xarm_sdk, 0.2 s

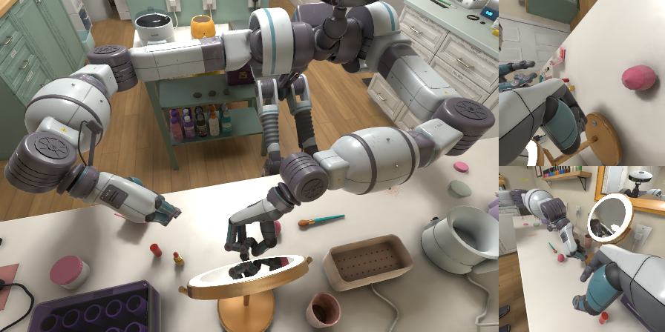R 590 -569 960, -29 36 -88, 77 64 1, 20, tips 21 30 153, 23 86 155, 9 54 93. L 732 -402 874, 70 -25 -66, 53 81 25, 0, tips 30 -55 100, 26 -60 154, 9 -54 93. Camera 932 -457 1489, -61 16 -77, 22 97 3
right.set_servo_cartesian([590.3, -568.6, 959.6, 179.4, -27.8, 129.8])
right.set_gripper_position(143)
right.move_thumb(21.3, 29.6, 153.1)
right.move_index(22.7, 86.2, 154.9)
right.move_middle(8.9, 53.9, 92.8)
left.set_servo_cartesian([731.8, -402.3, 874.1, 159.1, 44.6, 131.5])
left.set_gripper_position(0)
left.move_thumb(29.7, -54.9, 99.7)
left.move_index(25.7, -60.2, 153.7)
left.move_middle(8.9, -54.4, 92.9)

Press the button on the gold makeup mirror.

right.set_servo_cartesian([590.2, -568.5, 959.6, 179.5, -27.8, 129.8])
right.set_gripper_position(144)
right.move_thumb(21.3, 30.2, 153.1)
right.move_index(22.7, 85.9, 154.9)
right.move_middle(8.8, 54.0, 93.0)
left.set_servo_cartesian([696.4, -388.1, 899.6, 159.2, 44.4, 131.5])
left.move_thumb(30.2, -54.7, 100.3)
left.move_index(25.5, -59.5, 154.2)
left.move_middle(8.9, -54.4, 92.8)
